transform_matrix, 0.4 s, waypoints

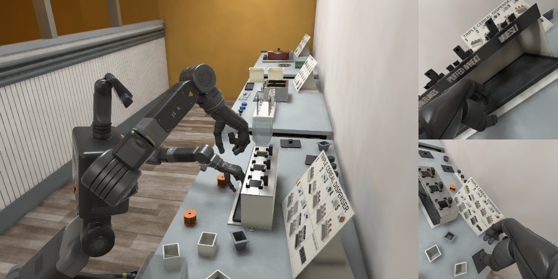R 350 -421 450, -11 5 -99, 96 -25 -12, 23, tips 15 28 124, 23 66 125, 6 66 125, -10 40 66, -22 39 59. L 603 -44 37, 23 -26 -94, -70 63 -34, 28, tips 14 -23 126, 23 -66 125, 6 -65 125, -10 -41 66, -22 -39 59. Base. Camera -34 -1128 831, 38 83 -40, 90 -43 -4
right matrix: 0.250 0.962 -0.113 0.350 0.968 -0.246 0.045 -0.421 0.016 -0.120 -0.993 0.450; gripper: 0.023; thumb: 0.015 0.028 0.124; index: 0.023 0.066 0.125; middle: 0.006 0.066 0.125; ring: -0.010 0.040 0.066; little: -0.022 0.039 0.059
left matrix: -0.675 -0.702 0.227 0.603 -0.737 0.626 -0.255 -0.044 0.037 -0.339 -0.940 0.037; gripper: 0.028; thumb: 0.014 -0.023 0.126; index: 0.023 -0.066 0.125; middle: 0.006 -0.065 0.125; ring: -0.010 -0.041 0.066; little: -0.022 -0.039 0.059
base: 0.000 0.000 0.000

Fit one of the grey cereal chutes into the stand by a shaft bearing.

right matrix: 0.250 0.962 -0.112 0.349 0.968 -0.247 0.041 -0.420 0.012 -0.119 -0.993 0.451; gripper: 0.024; thumb: 0.015 0.027 0.124; little: -0.022 0.040 0.059
left matrix: -0.674 -0.700 0.234 0.577 -0.737 0.624 -0.259 0.013 0.036 -0.347 -0.937 0.095; gripper: 0.024; thumb: 0.015 -0.027 0.125; index: 0.023 -0.066 0.126; middle: 0.006 -0.066 0.125; ring: -0.010 -0.041 0.065
base: 0.000 0.000 0.001
